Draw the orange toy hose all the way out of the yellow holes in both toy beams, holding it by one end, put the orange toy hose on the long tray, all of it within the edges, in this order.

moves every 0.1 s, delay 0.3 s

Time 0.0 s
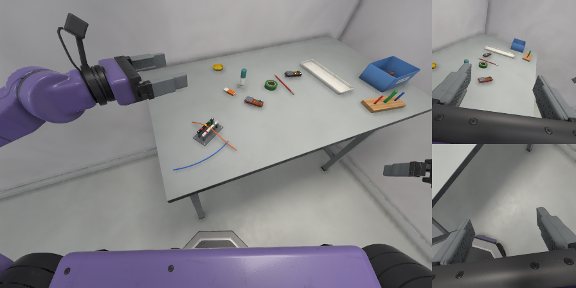C556 R620595290514591540595499468094e616596202 L475548334582513557557495418094e366554250

hold
B495500495
B482500482
B465501465
R501499494 L502497495 B452502451
B448503447
B453502453
B466501467
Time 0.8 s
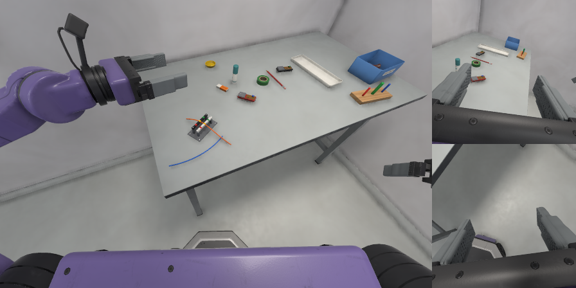C556 R620595290514591539595499467094e617596201 L475548334582513556557495418094e366554250

B483500485
R499500505 L497503504
R500501505
hold
L500499498
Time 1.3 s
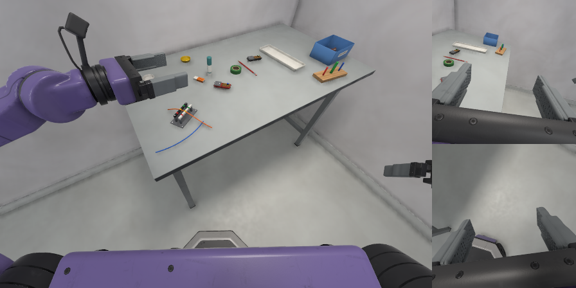C555 R620595290514590540595500468094e616597202 L475548334581513557558495418094e366554251

hold
hold
hold
hold
hold
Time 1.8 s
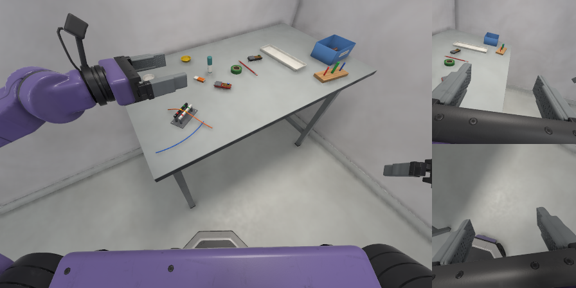C556 R620595290514591540595499467094e616596202 L475548334581513557557495418094e366554250

R493500508501497500460
R485500519502493501460
R472500533503488501460
R462500544505484502481
R452501550506481502500
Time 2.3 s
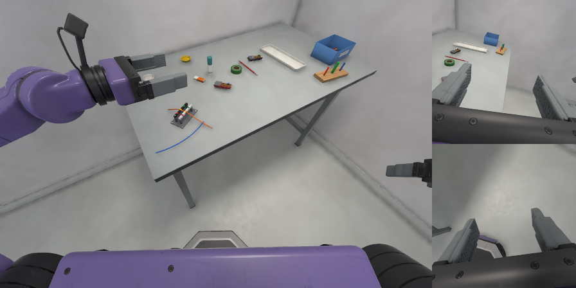C556 R619595292513590541595500470053e617597203 L475548334581513557557495418094e366554250

R445501553507479503500
R441502552507478503500
R439502551507478503500
R437503549507478503500
R435504548507478503500
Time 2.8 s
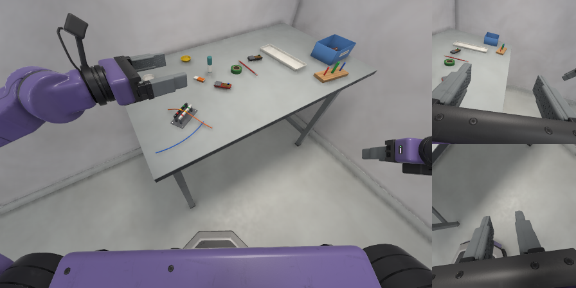C556 R601595310500588548600504494034e624595219 L475548334581513557558495418094e366554250

R434505546507478504500
R433505544507478504500e512450540
R432506541507478504500e507440541
R431507539508477504500
R430508538508477504500
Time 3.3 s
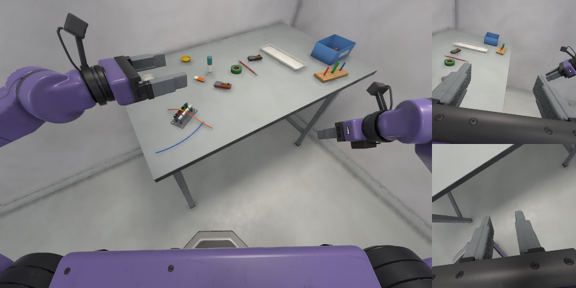C556 R579597328484584552598506520034e629586233 L475548334581513557558495418094e366554250

R431508537508478504500
R430509535507478504500
R428509534507478504500e470454560
R427510532507477504500
R426511530507477504500
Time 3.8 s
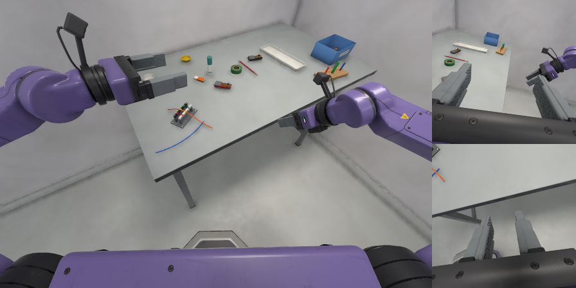C556 R550600345464578552586506551034e627554255 L475548334581513557558495418094e366554250

R425513527507477504500
R425514525507477504500
R425516522508478504500
R426518520507479504500
R430522515506483504500
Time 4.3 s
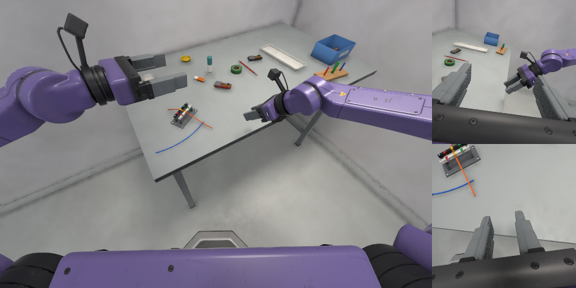C556 R525604355448573545568504573034e616545274 L475548334581513557558495418094e366554250

R436524510504488503500
R450524503
R465521497
R481514495
hold
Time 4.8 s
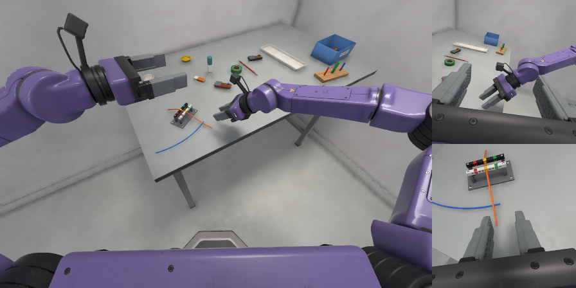C556 R496613362435568535549501587034e596551296 L475548334581513557558495418094e366554250

hold
hold
hold
R495506502
R491512503
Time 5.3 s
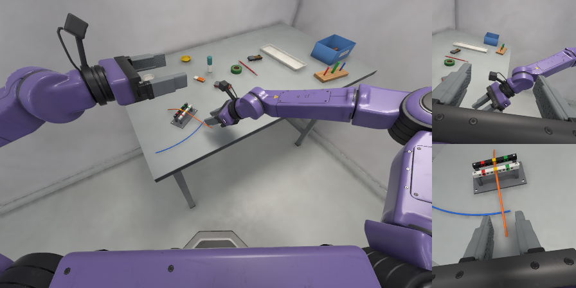C556 R491617361435567536548500588034e593551298 L475548334582513557557495418094e366554250

R487519504500499500500
R487522504
R490521503
R494517501
R497511501
R499505500
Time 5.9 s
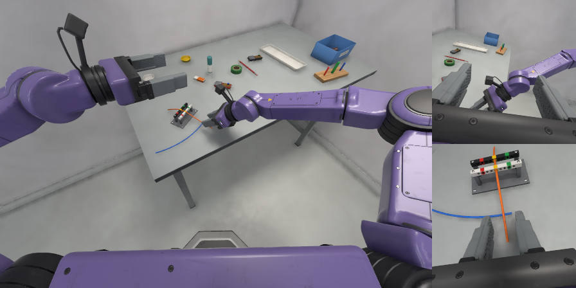C556 R487623362434567535547500588034e588554301 L475548334581513557557495418094e366554250

hold
hold
hold
R500500500500500500465
hold
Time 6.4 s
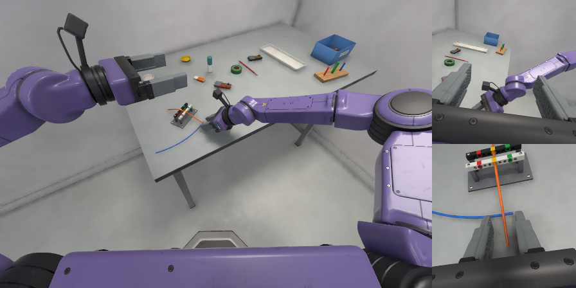C556 R486626363434567535547500588034e587555302 L475548334582513557557495418094e366554250

hold
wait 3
R505492497
R511485494
R520480489e521484486
R527481485e527485482
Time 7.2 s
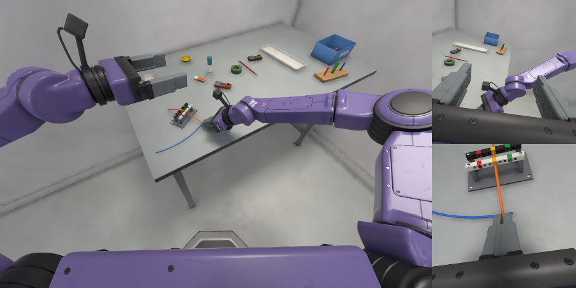C556 R486626363434567535547500588002e587555302 L475548334582513557557495418094e366554250

R532484482e531488479
R534488481500500500500e535493476
R536491480
R536494480
R537495480
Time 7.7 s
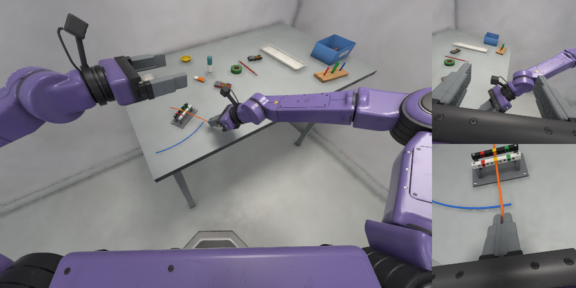C556 R495620358434567535547500588002e597550296 L475548334582513556557495418094e366554250

R537495480
R537491481
R536485484
R532469493
R527454503
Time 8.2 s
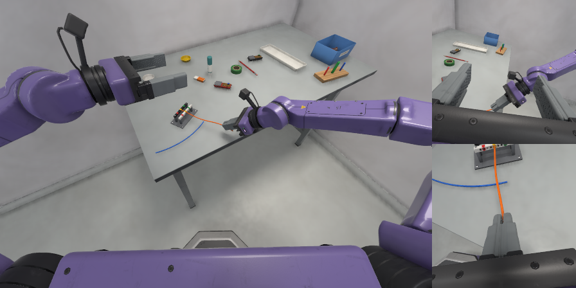C556 R509617350434566536548500588002e611551284 L475548334582513556557495418094e366554250

R520442515
R515437523500501500500
R510436531500503500500
R507437537501506501500
R505440542501509502500
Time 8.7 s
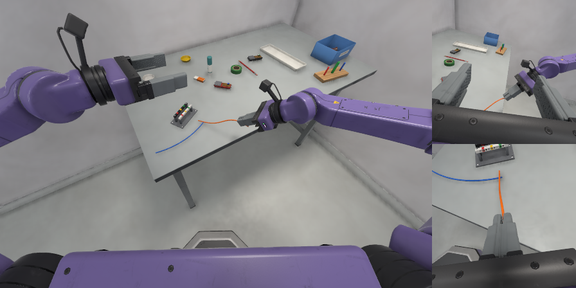C556 R520602350435567536548500588002e618550275 L475548334582513556557495418094e366554250

R503443547502510502500
R502447552502510502500
R500451556502510502500
R499457559502510502500
R498462560502510502500
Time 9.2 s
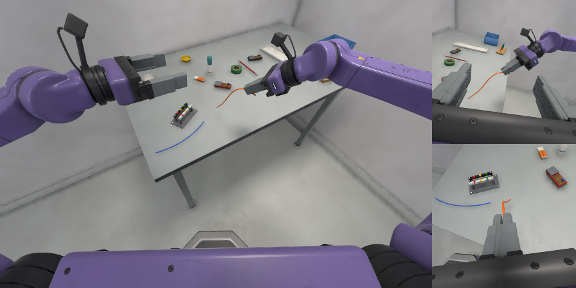C556 R523581363437566541554500584002e614545278 L475548334581513557557495418094e366554250

R497470558502510502500
R497477554502509502500
R497483546502508502500
R498489538502506501500
R498492529502505501500
